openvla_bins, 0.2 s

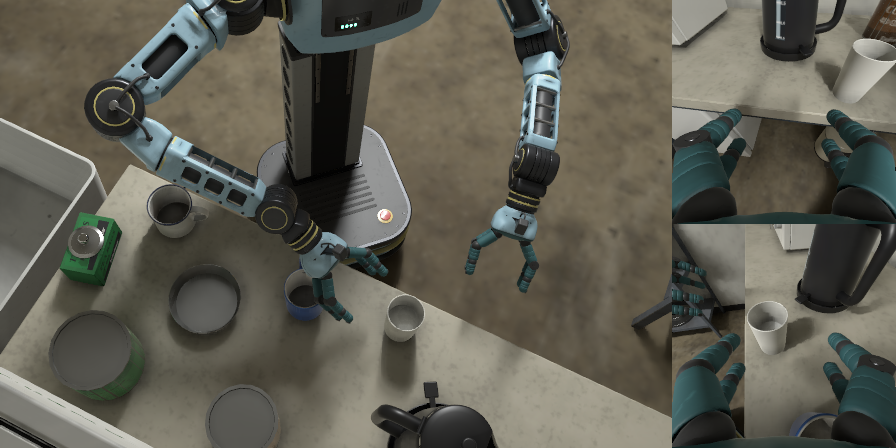R 42 123 1279, 65 68 35, -59 74 -33, 91, tips 19 -53 131, 19 54 131, -19 54 131, -19 -54 131. L 308 97 1353, -29 94 19, -95 -31 9, 88, tips 19 52 131, 19 -52 131, -19 -52 131, -19 52 131. Camera 1354, 4 -38 -92

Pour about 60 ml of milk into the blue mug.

140 128 135 128 128 127 209 128 128 128 128 128 128 128 128 128 128 128 128 128 128 128 128 128 128 201 128 128 128 128 128 128 128 128 128 128 128 128
